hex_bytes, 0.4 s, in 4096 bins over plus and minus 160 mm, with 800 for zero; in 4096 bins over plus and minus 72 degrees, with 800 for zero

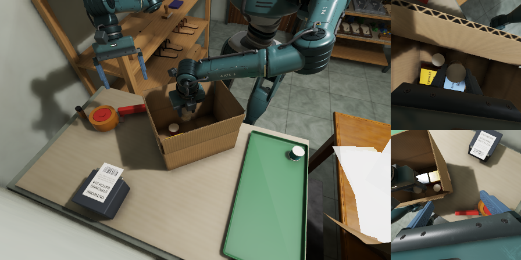R -225 407 492, 14 91 -38, -93 0 -36, 110. L -40 547 481, -8 98 19, 93 0 38, 41. Base. Camera 682, -1 81 59, 100 1 0

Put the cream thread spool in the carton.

80080080080080080000A726805BB47FC7EF8037E0800800800
